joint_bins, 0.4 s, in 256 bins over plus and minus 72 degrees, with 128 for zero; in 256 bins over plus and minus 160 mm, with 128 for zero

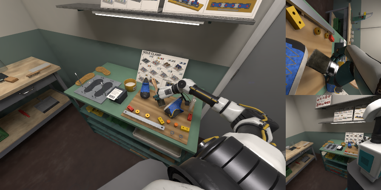R joints -5 66 102 99 -48 -98, 467 -419 110, 63 -8 -78, 13 99 0, 45, tips 15 15 125, 24 75 125, 6 75 125, -10 43 56, -22 42 51. Torso joints 415. Base. Head -30 45. Camera 65 -47 670, 61 -35 -71, -50 -87 0

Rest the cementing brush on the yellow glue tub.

106 152 133 159 154 112 81 128 128 128 128 128 128 128 128 128 128 128 128 128 128 128 128 128 128 128 128 128
